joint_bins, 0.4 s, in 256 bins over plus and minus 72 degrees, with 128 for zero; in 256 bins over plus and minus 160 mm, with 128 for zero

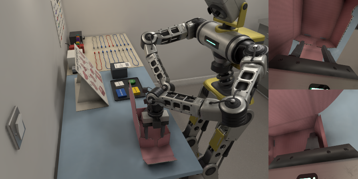R joints 84 4 -126 98 38 -72 126, 457 -10 33, 63 -7 -77, -13 -99 -2, 0. L joints 69 41 -83 94 73 -83 -46, 463 182 79, 2 -1 -100, -99 15 -2, 60. Torso joints 450. Base. Camera 744 889 789, -23 -82 -52, -96 29 -3

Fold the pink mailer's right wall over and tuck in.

128 122 127 123 138 119 117 1 128 128 128 128 128 128 128 143 128 128 128 128
